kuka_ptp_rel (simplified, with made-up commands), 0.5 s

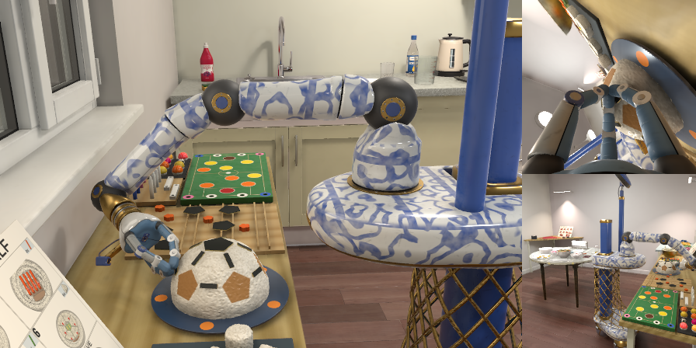R joints 7 83 10 51 40 101 101, 509 167 74, -59 75 -30, -61 -66 -44, 0, tips 0 -8 147, 7 4 147, -7 4 147. Torso joints 576. Base. Camera 352 1041 536, -2 -95 -31, -100 3 -2

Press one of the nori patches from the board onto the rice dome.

PTP_REL {A1 0.44, A2 0.03, A3 0.14, A4 -1.37, A5 0.87, A6 0.32, A7 1.43}
GRIP(65.4)
SET_thumb({thumb_x 0.0, thumb_y -32.7, thumb_z 0.6})
SET_index({index_x 29.9, index_y 17.9, index_z 1.0})
SET_middle({middle_x -30.3, middle_y 17.5, middle_z 1.6})
